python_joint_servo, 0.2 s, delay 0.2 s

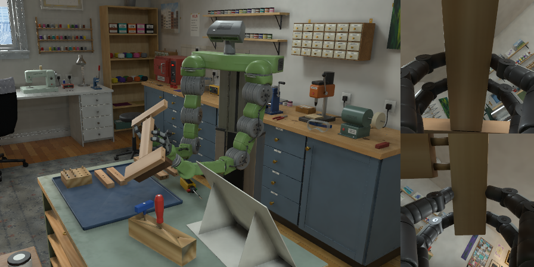R joints -18 5 -10 110 16 46 -16, 573 -122 344, 65 -11 75, -67 -53 51, 32, tips 18 -21 145, 18 27 145, -18 27 145, -18 -21 144. L joints -18 12 3 83 -16 40 39, 655 3 308, 68 -27 68, 22 -81 -54, 42, tips 18 30 145, 18 -28 144, -18 -28 144, -18 30 145. Torso joints 681. Base. Camera 1688 1002 747, -78 -56 -28, -58 81 2
right.servo_j([-0.307, 0.090, -0.168, 1.924, 0.280, 0.805, -0.275])
right.gripper.move(0.032)
right.move_thumb(0.018, -0.021, 0.145)
right.move_index(0.018, 0.027, 0.145)
right.move_middle(-0.018, 0.027, 0.145)
right.move_ring(-0.018, -0.021, 0.144)
left.servo_j([-0.308, 0.211, 0.052, 1.455, -0.271, 0.705, 0.674])
left.gripper.move(0.042)
left.move_thumb(0.018, 0.030, 0.145)
left.move_index(0.018, -0.028, 0.144)
left.move_middle(-0.018, -0.028, 0.144)
left.move_ring(-0.018, 0.030, 0.145)
torso.move(0.681)
base.move(0.000, 0.000, 0.000)

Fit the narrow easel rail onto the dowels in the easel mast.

right.servo_j([-0.305, 0.079, -0.164, 1.939, 0.287, 0.793, -0.282])
right.gripper.move(0.038)
right.move_thumb(0.018, -0.023, 0.144)
right.move_index(0.018, 0.031, 0.146)
right.move_middle(-0.018, 0.029, 0.146)
right.move_ring(-0.018, -0.023, 0.145)
left.servo_j([-0.307, 0.213, 0.053, 1.455, -0.284, 0.709, 0.678])
left.gripper.move(0.028)
left.move_thumb(0.018, -0.018, 0.118)
left.move_index(0.018, 0.032, 0.100)
left.move_middle(-0.019, 0.032, 0.101)
left.move_ring(-0.017, -0.032, 0.100)
